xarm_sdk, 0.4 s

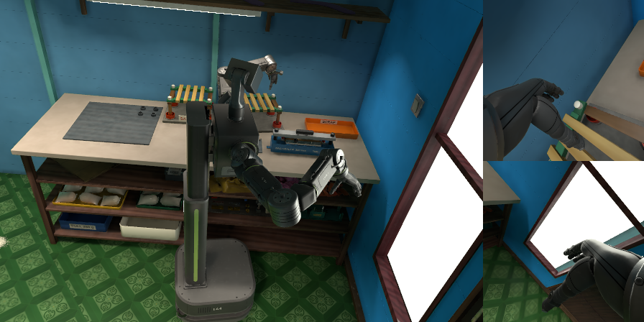R 451 -300 276, 0 0 -100, 100 0 0, 81, tips 13 -10 103, 18 89 104, 3 90 105, -11 90 102, -24 88 86. L 395 726 243, 1 1 -100, -50 -86 -1, 81, tips 13 10 103, 18 -87 105, 3 -89 105, -11 -88 102, -23 -86 87. Base. Camera -178 -1288 1184, 17 79 -59, 99 -15 8
right.set_servo_cartesian([450.5, -299.9, 276.0, -179.9, 0.1, 89.9])
right.set_gripper_position(850)
right.move_thumb(12.5, -10.4, 103.3)
right.move_index(17.7, 89.0, 104.3)
right.move_middle(3.3, 89.6, 105.3)
right.move_ring(-10.5, 89.9, 102.2)
right.move_little(-23.7, 87.8, 85.8)
left.set_servo_cartesian([394.9, 725.8, 243.2, -179.3, 0.0, -30.2])
left.set_gripper_position(850)
left.move_thumb(12.6, 9.6, 103.3)
left.move_index(17.9, -86.9, 104.6)
left.move_middle(3.4, -89.2, 105.0)
left.move_ring(-10.7, -87.7, 102.3)
left.move_little(-23.4, -85.8, 86.9)
base.move(0.0, 0.0, 0.0)

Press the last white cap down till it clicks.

right.set_servo_cartesian([451.0, -300.5, 275.6, -179.8, 0.1, 89.9])
left.set_servo_cartesian([359.2, 668.7, 257.0, -180.1, -0.2, -30.3])
left.move_thumb(12.7, 10.5, 103.0)
left.move_index(17.9, -88.8, 104.3)
left.move_middle(3.4, -89.9, 104.7)
left.move_ring(-10.7, -90.1, 102.3)
left.move_little(-23.1, -87.7, 86.1)
